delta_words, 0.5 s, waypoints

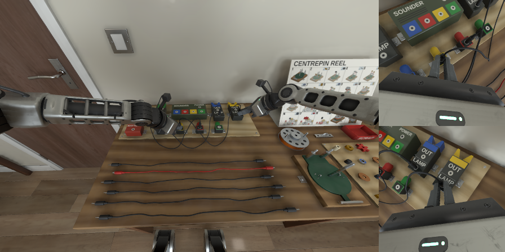R 253 403 469, -47 76 44, 68 0 73, 10. L -50 407 380, 44 76 47, 73 0 -69, 11. Base. Head 0 47. Camera 465, 0 73 68, 100 0 0

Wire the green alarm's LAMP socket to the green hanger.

R right 3 up 6 near 3 tipnear 1 open 15 L left 3 up 6 near 3 tipnear 1 open 7 B499500500 E499500
